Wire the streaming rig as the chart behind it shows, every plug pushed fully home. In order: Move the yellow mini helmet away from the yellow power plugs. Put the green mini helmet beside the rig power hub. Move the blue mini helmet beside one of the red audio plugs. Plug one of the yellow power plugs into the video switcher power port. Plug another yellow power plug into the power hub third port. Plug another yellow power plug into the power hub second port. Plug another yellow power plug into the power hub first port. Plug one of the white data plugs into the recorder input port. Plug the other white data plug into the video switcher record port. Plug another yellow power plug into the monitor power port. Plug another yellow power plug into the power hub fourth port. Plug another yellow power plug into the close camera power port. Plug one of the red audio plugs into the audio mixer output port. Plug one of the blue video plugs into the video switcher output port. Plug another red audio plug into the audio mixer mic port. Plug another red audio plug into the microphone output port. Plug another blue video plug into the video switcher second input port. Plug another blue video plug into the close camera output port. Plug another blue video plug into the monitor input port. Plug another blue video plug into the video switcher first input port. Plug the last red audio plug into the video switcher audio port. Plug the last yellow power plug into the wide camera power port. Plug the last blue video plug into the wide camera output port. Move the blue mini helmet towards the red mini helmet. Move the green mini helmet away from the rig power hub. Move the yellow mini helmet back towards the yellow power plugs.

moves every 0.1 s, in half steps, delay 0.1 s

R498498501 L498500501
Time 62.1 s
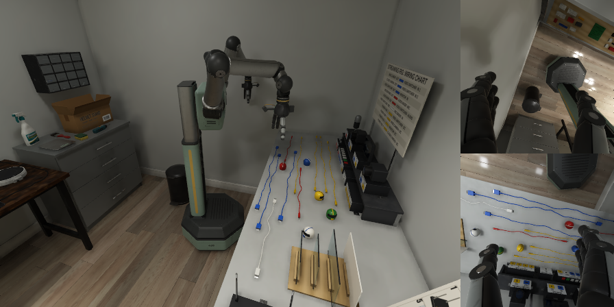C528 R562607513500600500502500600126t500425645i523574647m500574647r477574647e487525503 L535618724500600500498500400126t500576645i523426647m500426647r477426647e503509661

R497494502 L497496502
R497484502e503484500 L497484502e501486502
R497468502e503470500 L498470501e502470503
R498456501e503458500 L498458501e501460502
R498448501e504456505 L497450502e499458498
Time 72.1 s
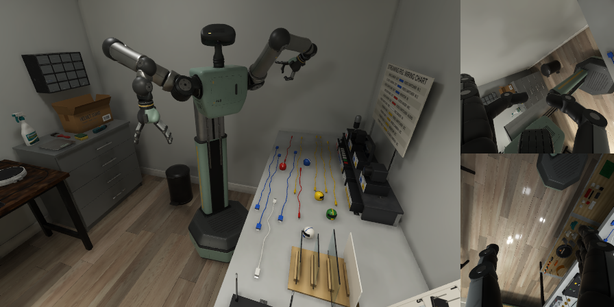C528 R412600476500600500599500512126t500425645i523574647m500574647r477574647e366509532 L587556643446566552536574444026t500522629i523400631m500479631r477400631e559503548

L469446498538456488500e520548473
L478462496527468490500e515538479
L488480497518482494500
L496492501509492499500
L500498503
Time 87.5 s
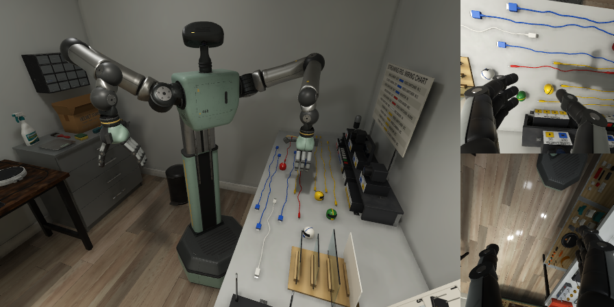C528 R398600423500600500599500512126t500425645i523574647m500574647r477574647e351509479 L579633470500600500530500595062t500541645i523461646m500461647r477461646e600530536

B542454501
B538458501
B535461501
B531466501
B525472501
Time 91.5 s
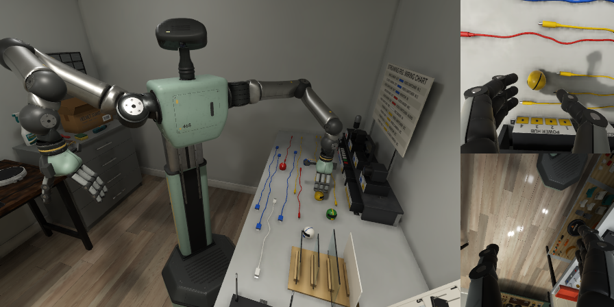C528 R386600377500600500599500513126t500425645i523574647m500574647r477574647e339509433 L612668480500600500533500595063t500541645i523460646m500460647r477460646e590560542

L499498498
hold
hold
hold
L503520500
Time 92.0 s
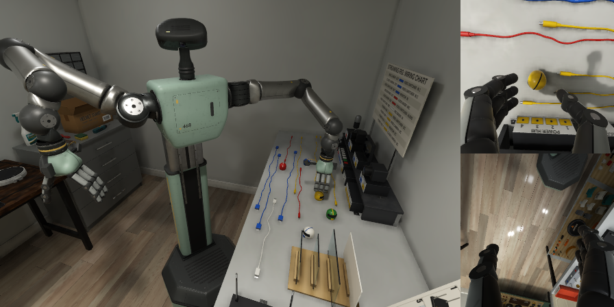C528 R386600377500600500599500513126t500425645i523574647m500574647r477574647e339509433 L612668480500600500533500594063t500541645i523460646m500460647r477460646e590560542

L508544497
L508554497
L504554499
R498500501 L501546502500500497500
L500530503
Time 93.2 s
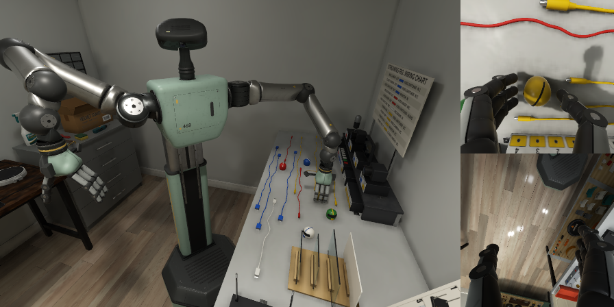C528 R386600377500600500599500513126t500425645i523574647m500574647r477574647e339509433 L613683479500600500533500595063t500541645i523460646m500460647r477460646e592564534

Lt500489500i500511500m500511500r500511500
Lt500488500i500512500m500512500r500512500
Lt500488500i500512500m500512500r500512500
Lt500488500i500512500m500512500r500512500
Lt500498499i500499500m500502499r500499500
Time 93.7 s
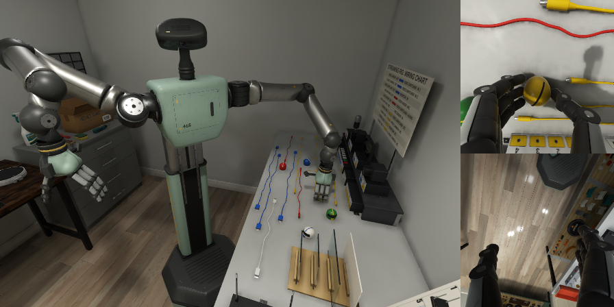C528 R386600377500600500599500513126t500425645i523574647m500574647r477574647e339509433 L613683479500600500533500595040t500530645i523475646m500472647r477475646e592564534

L498500501t500494497i500498499m500505498r500498499
Lt500489496i500500499m500508497r500499499
L498498501t500488496m500509497r500503498
L498488501t500488497i500505499m500512497r500505499
L498478501m500514497
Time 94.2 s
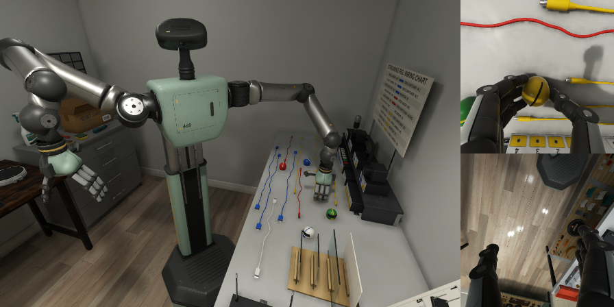C528 R386600377500600500599500513126t500425645i523574647m500574647r477574647e339509433 L613683479500600500533500595037t500526644i523478646m500471647r477478645e592564534

L498462501i500504499m500515497
L497452500
L498466501
hold
L498498501
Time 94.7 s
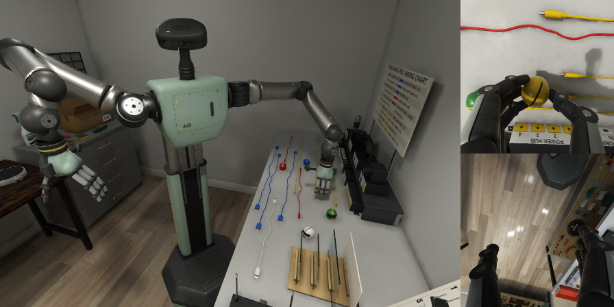C528 R386600377500600500599500513126t500425645i523574647m500574647r477574647e339509433 L613675479501600500533500594037t500525644i523479646m500471647r477481645e591562538

hold
L499494498
L498472487
L498450470498500501500
L499440447
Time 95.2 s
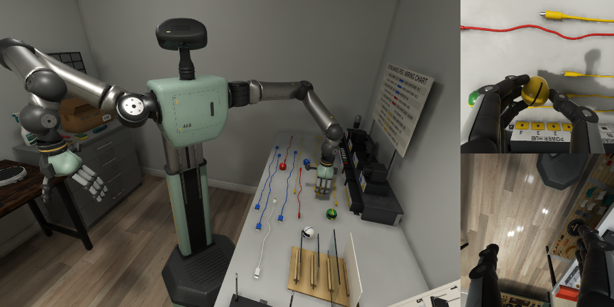C528 R386600377500600500599500513126t500425645i523574647m500574647r477574647e339509433 L613672478500600500533500595037t500525644i523479646m500471647r477481645e592561538

L499444427
L499458407
L498476395
L499488392
L499494392
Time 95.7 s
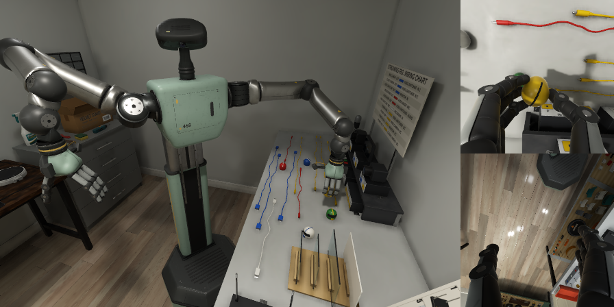C528 R386600377500600500599500513126t500425645i523574647m500574647r477574647e339509433 L613660456500600500533500594037t500525644i523479646m500471647r477481645e595558522

L500498394
L500502394499500498500e485500387
L500512397
L500526401
L499556427
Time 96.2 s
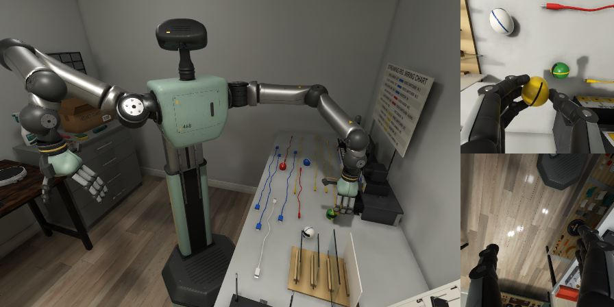C528 R386600377500600500599500513126t500425645i523574647m500574647r477574647e339509433 L613661427500600500533500594037t500525644i523479646m500471647r477481645e592559492

L500576456
L502578479
L503564493
L501548502
L500532503499500498500m500516496
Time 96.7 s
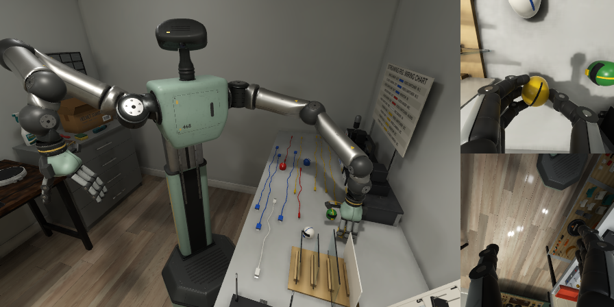C528 R386600377500600500599500513126t500425645i523574647m500574647r477574647e339509434 L613680414499600500533500594037t500525644i523479646m500471647r477481645e584572473

L500514503
hold
L500500503
hold
Lt500493498i500502499m500512497
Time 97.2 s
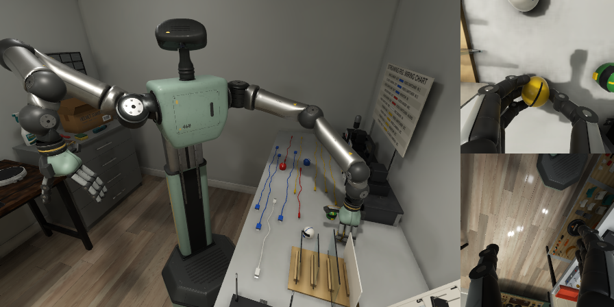C528 R385600377500600500599500513126t500425645i523574647m500574647r477574647e339509433 L613684414500600500533500594036t500525644i523480645m500471647r477481645e583575472

Lt500498500i500501500m500504500
Lt500501500i500499500m500499500r500499500
hold
Li500498500m500499500r500498500
Lt500501500m500499500r500498500
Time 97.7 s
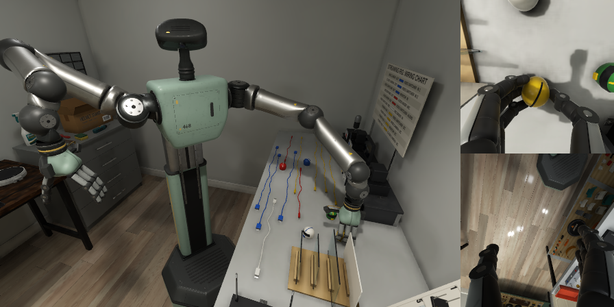C528 R386600377500600500599500513126t500425645i523574647m500574647r477574647e339509433 L613684414500600500533500594040t500527645i523479646m500469647r477481645e583575472

Lt500503500i500497500m500497500r500496500
Lt500508500i500491501m500493500r500490501
Lt500511500i500487501m500491499r500486501
Lt500512500i500485500m500490499r500484501
Li500489500m500494499
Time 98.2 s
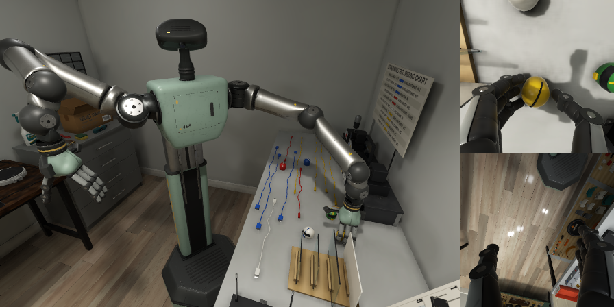C528 R386600377500600500599500513126t500425645i523574647m500574647r477574647e339509433 L613684414500600500533500594055t500534645i523469646m500462647r477470646e583575472

Lm500498500
Lm500501500r500497500
hold
hold
Lm500501500
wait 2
L500494503
L498470504
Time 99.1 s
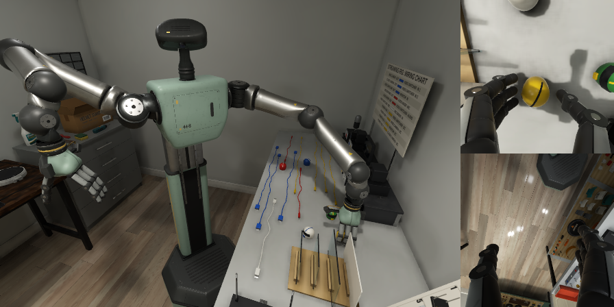C528 R386600377500600500599500513126t500425645i523574647m500574647r477574647e339509434 L613684414500600500533500594064t500541645i523461646m500459646r477461646e583575472

L495444506
L486424518e526444536
L477416529500498500500
L472408537500494500500
L469408539501492502500
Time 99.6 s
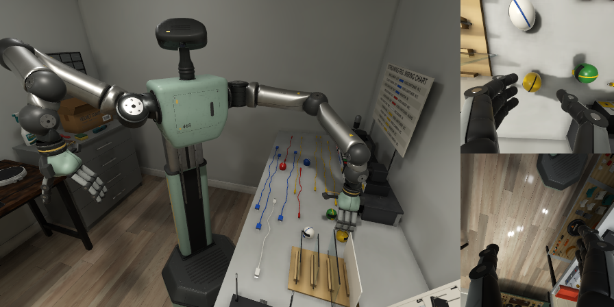C528 R386600377500600500599500513126t500425645i523574647m500574647r477574647e339509433 L610666418501600499532500595064t500541645i523461646m500460646r477461646e589563482

L471404538501488502500e515444551
L469410539501482502500e509440547
L466426549501476502500e508448556
L469452559501472502500e507466561
L479496557501472502500
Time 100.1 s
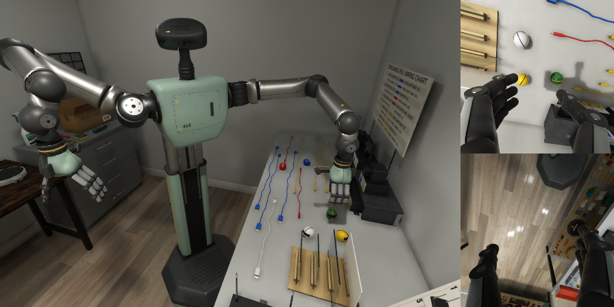C528 R386600377500600500599500513126t500425645i523574647m500574647r477574647e339509433 L602643430501600499516501599064t500541645i523461646m500460646r477461646e593549499

L494532546501474502500
L501530526500484500500
L501510509
hold
hold
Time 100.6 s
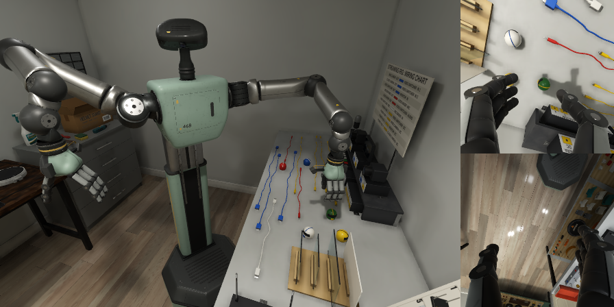C528 R386600377500600500599500513126t500425645i523574647m500574647r477574647e339509433 L600647438501600499500501600064t500541645i523461646m500460646r477461646e594550508

hold
hold
hold
L500500503
hold
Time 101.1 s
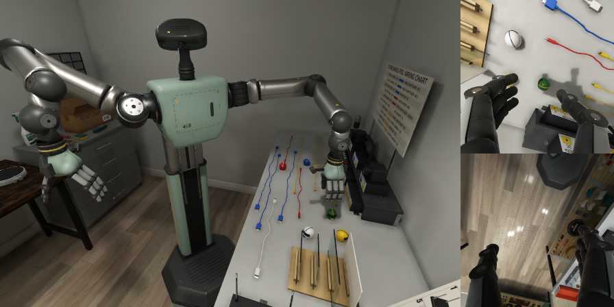C528 R386600377500600500599500513126t500425645i523574647m500574647r477574647e339509433 L600647438501600500500500600064t500541645i523461646m500460646r477461646e594550508

hold
hold
B503497500
B510487500
B519475500
B527466500
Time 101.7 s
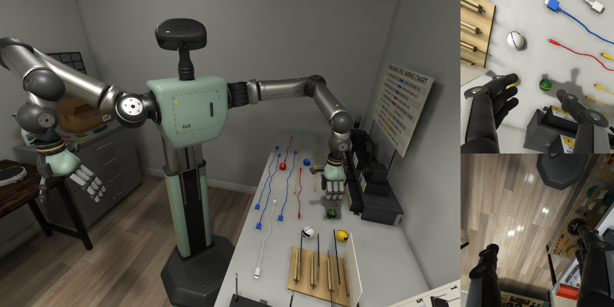C528 R385599375500600499599500513126t500425645i523574647m500574647r477574647e338509430 L599647436500600499500501600064t500541645i523461646m500460646r477461646e593550505

B531461500
B530462500
B524469500
B515480500
hold
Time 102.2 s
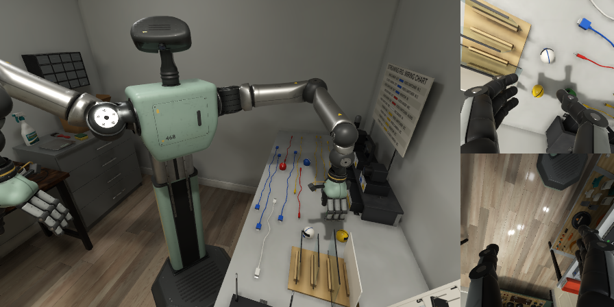C528 R375601348500600501599499513126t500425645i523574647m500574647r477574647e330509408 L590647409501600500501500600064t500541645i523461646m500460646r477461646e585550482

hold
hold
hold
hold
hold
